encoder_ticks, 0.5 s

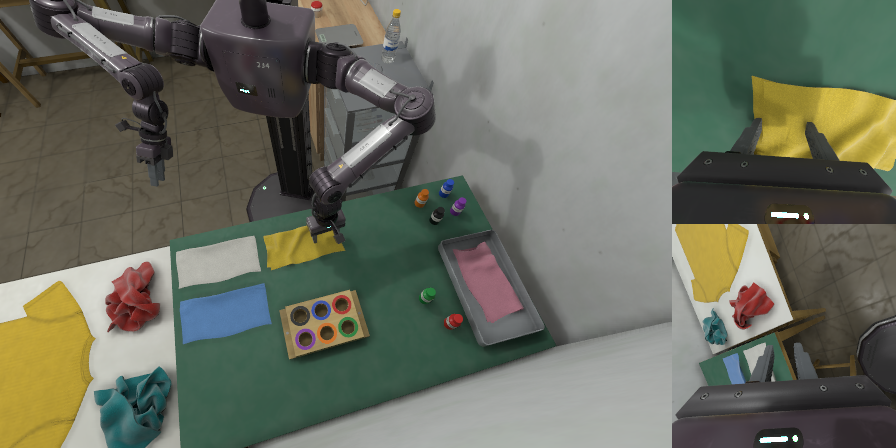R joints 140 60 -132 140 -71 -12 -111, 433 -245 160, 49 -9 -87, -87 -11 -48, 28. L joints 108 55 -126 108 -66 3 -8, 450 274 14, 1 -1 -100, 52 -85 2, 62. Torso joints 736. Base. Camera 911 362 996, -46 -6 -89, -18 98 3
3643,2726,550,3639,1235,1907,784,28,3277,2671,619,3273,1297,2088,1954,62,736,0,0,2048

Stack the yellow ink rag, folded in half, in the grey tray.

3643,2725,550,3637,1236,1908,782,28,3270,2662,623,3266,1304,2088,1957,50,735,0,0,2048
